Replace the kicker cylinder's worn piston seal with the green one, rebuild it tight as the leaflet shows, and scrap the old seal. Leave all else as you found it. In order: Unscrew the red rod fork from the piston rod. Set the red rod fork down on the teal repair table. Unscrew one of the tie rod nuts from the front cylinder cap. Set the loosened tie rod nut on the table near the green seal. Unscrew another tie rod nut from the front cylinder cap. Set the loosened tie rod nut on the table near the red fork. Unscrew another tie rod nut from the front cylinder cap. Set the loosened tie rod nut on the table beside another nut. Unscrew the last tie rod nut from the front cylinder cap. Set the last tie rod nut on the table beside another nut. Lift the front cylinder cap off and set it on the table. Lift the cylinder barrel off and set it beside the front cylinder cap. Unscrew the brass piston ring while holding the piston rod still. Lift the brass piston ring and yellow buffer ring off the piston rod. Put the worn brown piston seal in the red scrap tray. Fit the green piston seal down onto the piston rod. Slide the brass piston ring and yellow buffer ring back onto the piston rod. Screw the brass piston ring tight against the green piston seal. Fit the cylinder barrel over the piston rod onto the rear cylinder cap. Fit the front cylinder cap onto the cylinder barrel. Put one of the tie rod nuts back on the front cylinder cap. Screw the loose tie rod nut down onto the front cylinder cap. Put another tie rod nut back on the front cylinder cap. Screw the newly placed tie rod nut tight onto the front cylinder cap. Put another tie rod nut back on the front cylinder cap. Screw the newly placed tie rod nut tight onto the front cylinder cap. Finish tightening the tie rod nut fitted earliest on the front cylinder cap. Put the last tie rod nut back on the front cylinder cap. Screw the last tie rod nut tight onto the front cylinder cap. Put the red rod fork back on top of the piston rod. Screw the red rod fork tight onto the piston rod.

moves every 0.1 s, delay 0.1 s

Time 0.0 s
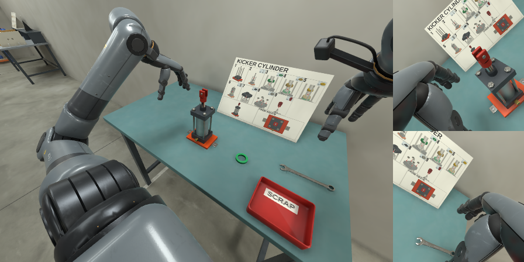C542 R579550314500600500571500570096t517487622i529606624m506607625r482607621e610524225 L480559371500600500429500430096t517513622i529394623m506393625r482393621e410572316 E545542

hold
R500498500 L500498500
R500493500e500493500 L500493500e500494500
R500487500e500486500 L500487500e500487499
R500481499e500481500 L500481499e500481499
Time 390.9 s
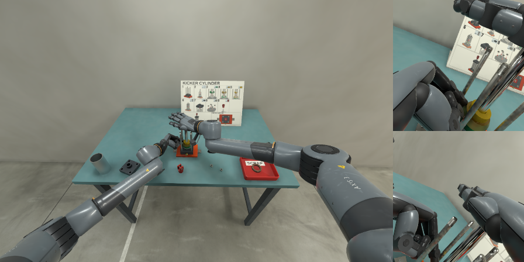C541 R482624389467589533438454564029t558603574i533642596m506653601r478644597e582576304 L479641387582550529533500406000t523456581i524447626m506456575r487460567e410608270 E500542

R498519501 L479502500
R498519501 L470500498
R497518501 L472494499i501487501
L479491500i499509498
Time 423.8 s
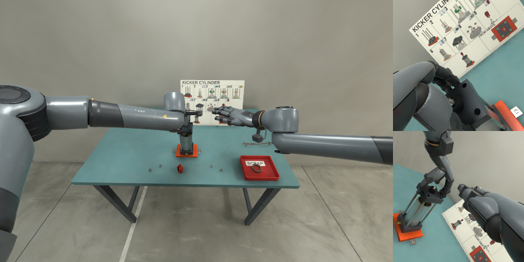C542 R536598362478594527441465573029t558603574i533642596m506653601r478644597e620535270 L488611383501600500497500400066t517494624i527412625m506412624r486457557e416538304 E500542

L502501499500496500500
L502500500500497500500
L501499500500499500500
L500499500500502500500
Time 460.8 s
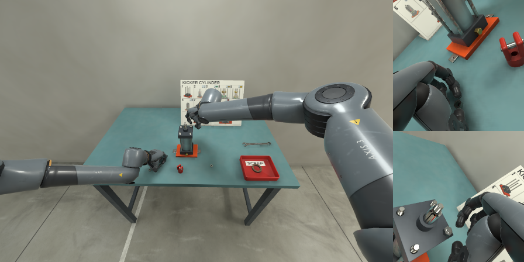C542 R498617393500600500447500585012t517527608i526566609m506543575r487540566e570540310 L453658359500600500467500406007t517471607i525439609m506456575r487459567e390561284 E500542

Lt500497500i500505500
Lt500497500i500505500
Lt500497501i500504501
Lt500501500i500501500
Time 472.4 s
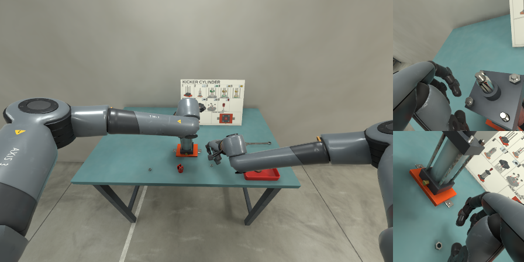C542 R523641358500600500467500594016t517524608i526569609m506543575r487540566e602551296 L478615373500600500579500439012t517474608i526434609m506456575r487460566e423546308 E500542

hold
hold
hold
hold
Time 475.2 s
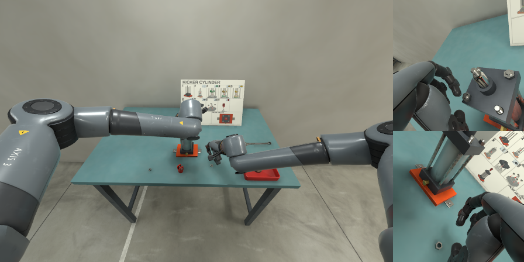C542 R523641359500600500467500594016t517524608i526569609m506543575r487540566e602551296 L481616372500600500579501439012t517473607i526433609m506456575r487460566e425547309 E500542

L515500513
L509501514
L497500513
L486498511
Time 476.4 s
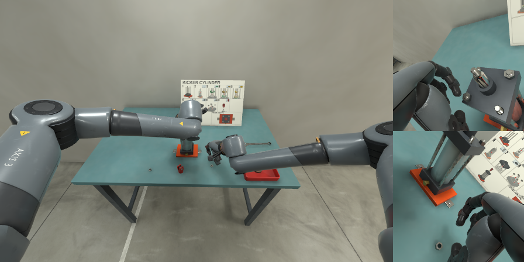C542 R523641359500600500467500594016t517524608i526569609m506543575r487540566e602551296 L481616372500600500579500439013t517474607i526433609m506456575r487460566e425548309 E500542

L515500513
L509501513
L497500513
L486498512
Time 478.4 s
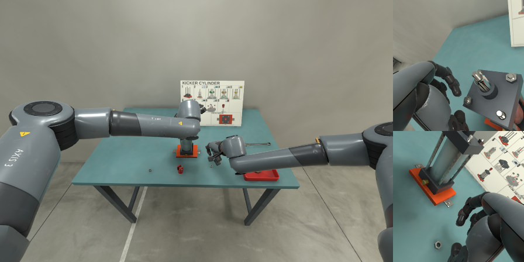C542 R523642359500600500467500594016t517524608i526569609m506543575r487540566e601552296 L478617372500600500579500439012t517474607i526434609m506456575r487460566e423548308 E500542

L510502498
L509501504
L510500506
L512500505
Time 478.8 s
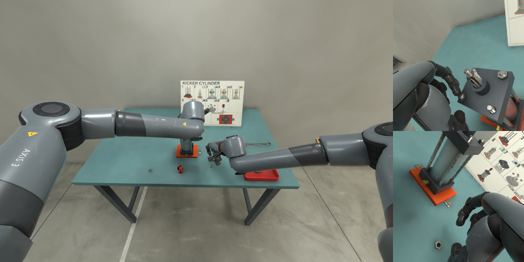C542 R523642359500600500467500594016t517524608i526569609m506543575r487540566e602552296 L482618373500600500579500439013t517474607i526432609m506456575r487460566e427549309 E500542

L513500503
L512500503i500503499
L504500508
L494499513i500503499
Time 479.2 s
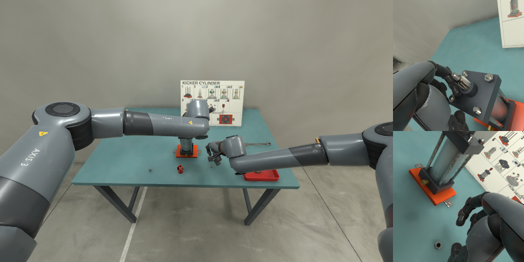C542 R523642359500600500467500594016t517524608i526569609m506543575r487540566e601552296 L485618375500600500579500439013t517474607i526434609m506456575r487460566e430550310 E500542

L487499513i500501500
L486500509i500499500
L488500502
L491500495
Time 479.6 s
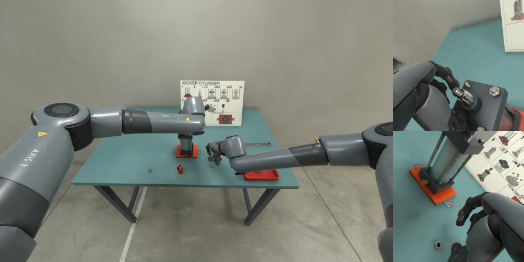C542 R523642358500600500467500594016t517524608i526569609m506543575r487540566e602552296 L481618379500600500579500439013t517474608i526434609m506456575r487460566e429550310 E500542

Re500500501 L490500493t500499500e490495497
L488500494
L486500497t499498499
L486500498t499497499
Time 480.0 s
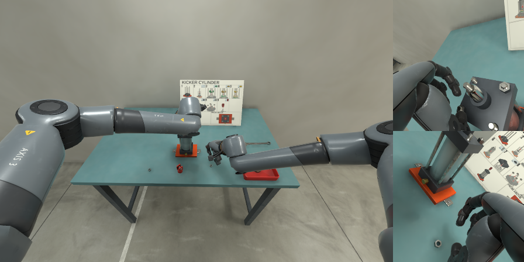C541 R523641359500600500467500594016t517524608i526569609m506543575r487540566e601551297 L477616377500600501579500438015t518476609i526434609m506456575r487460566e424547309 E500542

L493502493t499496498
R498501501 L504501488t500496498
R500500500 L512500487t500499499
L515499491t500501500
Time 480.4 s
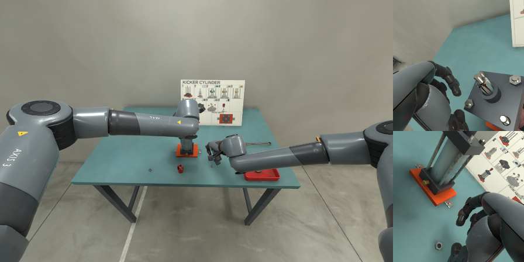C542 R523641358500600500467500594016t517524608i526569609m506543575r487540566e602551296 L478617372500600500579500439011t517472607i526434609m506456575r487460566e423548308 E500542

L513500498
R501500500 L510500504t500501501
L509501506i500501500
L511500505
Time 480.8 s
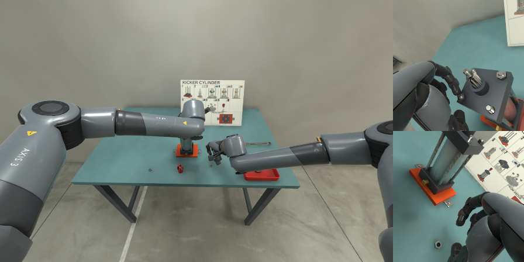C542 R523641358500600500467500594016t517524608i526569609m506543575r487540566e602551296 L482616373500600500579500439013t517473608i526432609m506456575r487460566e427548309 E500542

L512500502
L512500502i500503500
R500500499 L503500507i500504499
L492500513e503496500
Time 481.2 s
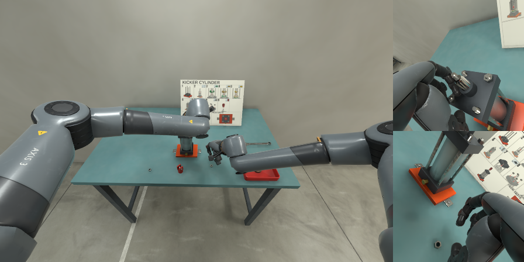C542 R523641358500600500467500594016t517524608i526569609m506543575r487540566e601551296 L485616375500600500579500439012t517474608i526434609m506456575r487460566e430549310 E500542

R498500500 L486501513i500500499e497497500
L486500509i500499500
L489500501
L491500495
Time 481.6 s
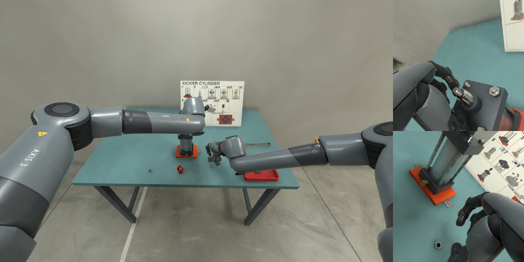C542 R523643358500600500467500594016t517524608i526569609m506543575r487540566e601552296 L481618379500600500579500439012t518474608i526434609m506456575r487460566e429550310 E500542

L490500493
L488500494
L484500496
L485501497t498498498
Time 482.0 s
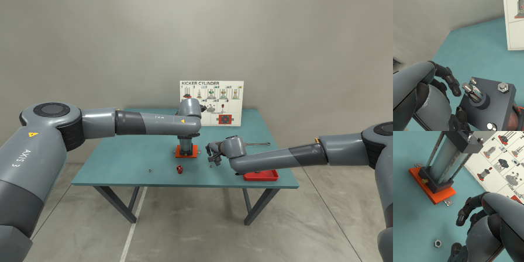C541 R522643359500600500467500594016t517524608i526569609m506543575r487540566e601552297 L477617377500600501579500438014t518475609i526434609m506456575r487460566e424549309 E500542

R498500501 L492503493t498497498
L502502488
R501500500 L507500490t501500500
hold
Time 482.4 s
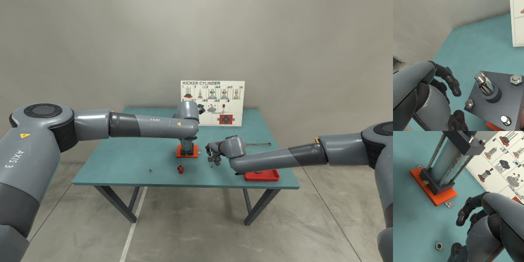C542 R523643358500600500467500594016t517524608i526569609m506543575r487540566e602552296 L477618373500600500579500439011t516473607i526434609m506456575r487460566e422549307 E500542

hold
R500500500 L501500500
hold
L500500500
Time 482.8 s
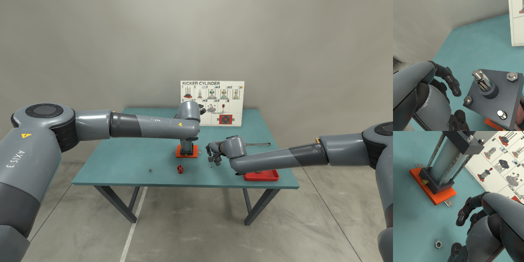C542 R523643358500600500467500594016t517524608i526569609m506543575r487540566e602552296 L477618373500600500579500439012t517473607i526434609m506456575r487460566e423549308 E500542

R500500500 L499499499
hold
L503500502
L509500508
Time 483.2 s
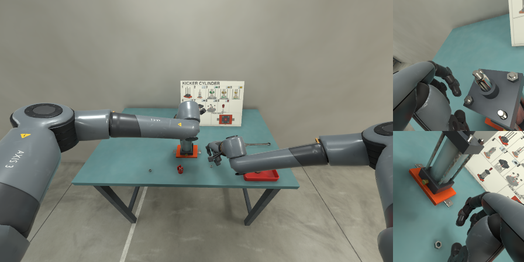C542 R523643359500600500467500594016t517524608i526569609m506543575r487540566e601552297 L477618373500600500579500439012t517473607i526434609m506456575r487460566e423549308 E500542

L511499513
L507499517
L501500512
L496501502
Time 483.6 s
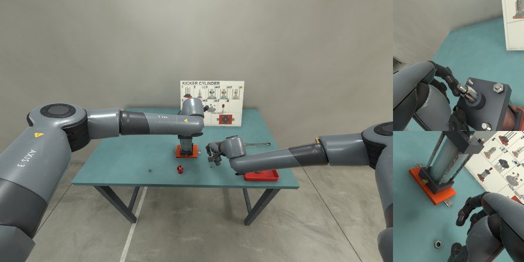C542 R523643358500600500467500594016t517524608i526569609m506543575r487540566e601552296 L480618379500600500579500439012t518474607i526434609m506456575r487460566e428550310 E500542

L491500496
L489500494t499499500
L487501495
R498500500 L484501497t497498499
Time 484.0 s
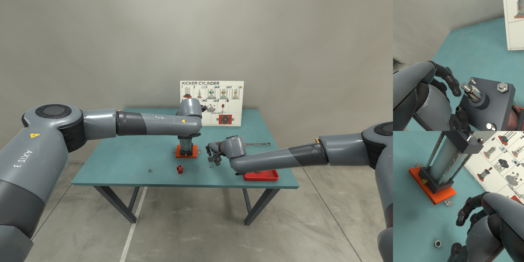C541 R522643359500600500467500594016t517524608i526569609m506543575r487540566e601552297 L477618377500600500579500438014t519475609i526434609m506456575r487460566e424550309 E500542

L488501495t497497498
L497502490
L506501488t500499499
L506500493t501500500e501496501
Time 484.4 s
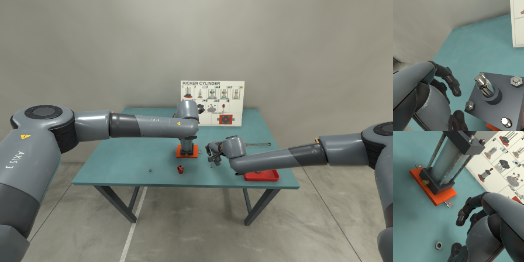C542 R523643358500600500467500594016t517524608i526569609m506543575r487540566e602552296 L477618373500600500579500439011t516473607i526434609m506456575r487460566e422550307 E500542

R502499499 Lt501501501
hold
R500500500 L500500500
hold
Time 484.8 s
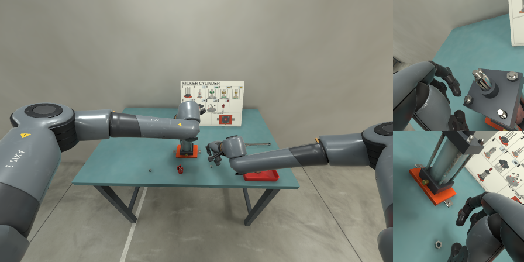C542 R523643358500600500467500594016t517524608i526569609m506543575r487540566e601552296 L477618373500600500579500439012t517473608i526434609m506456575r487460566e422549308 E500542

R500500500 L499500500
L501499501500497500500
L505499505500493500500
L508499507500491500500
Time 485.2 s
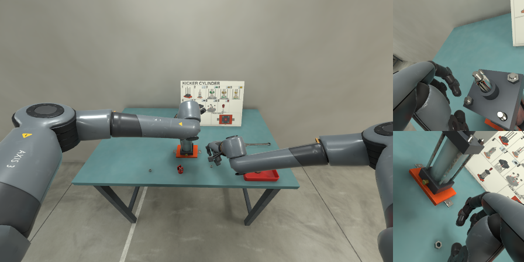C542 R523643359500600500467500594016t517524608i526569609m506543575r487540566e602552297 L478618374500600500582500443012t517474608i526434609m506456575r487460566e425550309 E500542

L507500507500492500500
L504501505500494500500
L501501502
L500500500
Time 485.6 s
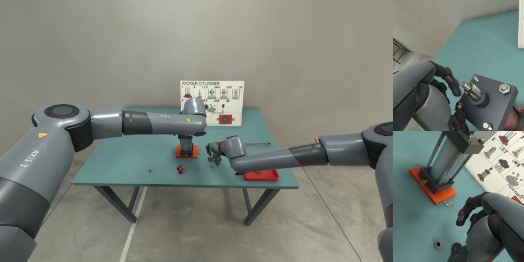C542 R523643358500600500467500594016t517524608i526569609m506543575r487540566e601552296 L480618376500600500587500450012t517474608i526434609m506456575r487460566e429551310 E500542

hold
hold
Lt500495500i499505500
hold
hold
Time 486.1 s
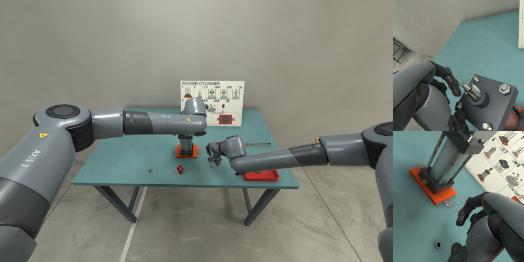C542 R523643358500600500467500594016t517524608i526569609m506543575r487540566e601552296 L480618376500600500587500450009t517471608i525437609m506456575r487460566e429551310 E500542

Li499505500
Lt500503500
Li499505500
Li499505500
